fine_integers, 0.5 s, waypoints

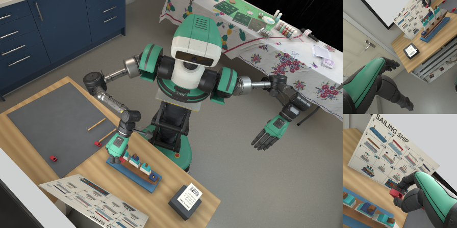R 545 -175 221, 2 2 -100, 97 -25 2, 12, tips 15 33 124, 23 61 125, 6 60 125, -10 42 56, -22 41 51. L 297 412 364, 0 1 -100, -87 49 1, 96, tips 15 12 123, 21 -106 124, 4 -106 125, -13 -107 122, -28 -104 102. Base. Camera 894 -8 1146, -59 -1 -81, -25 95 17
54529,-17464,22093,-24852,-19178,-482,1233,1521,3291,12398,2336,6074,12525,585,5973,12538,-977,4202,5609,-2199,4150,5121,29692,41154,36399,15821,-27133,-97,9600,1504,1201,12308,2111,-10567,12423,397,-10620,12530,-1254,-10690,12154,-2814,-10439,10221,0,0,0

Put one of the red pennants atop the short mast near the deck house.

52741,-5978,24345,-24505,-19657,-612,0,1616,4671,11965,2238,5406,12321,556,5301,12271,-991,4146,5644,-2168,4151,5118,29697,41172,36384,15817,-27129,-83,9600,1504,1201,12308,2111,-10567,12423,396,-10620,12530,-1255,-10690,12154,-2815,-10439,10221,14,-5,-2
